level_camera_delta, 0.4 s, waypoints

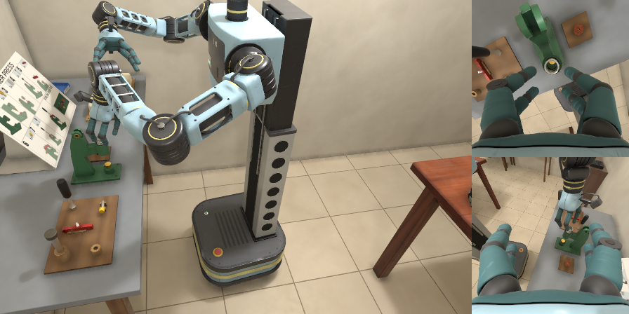R -377 472 982, 33 46 -83, -89 -15 -44, 112, tips 19 -66 131, 19 66 131, -19 66 131, -19 -66 131. L -387 615 784, -23 97 3, 22 2 98, 40, tips 18 28 131, 19 -28 131, -19 -27 131, -19 27 131. Base. Camera 1574, 3 66 75, 100 -4 0

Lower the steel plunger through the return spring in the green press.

R500500500 L512458420500484505501t500500500i500500500m500499500r500501500 B500500500
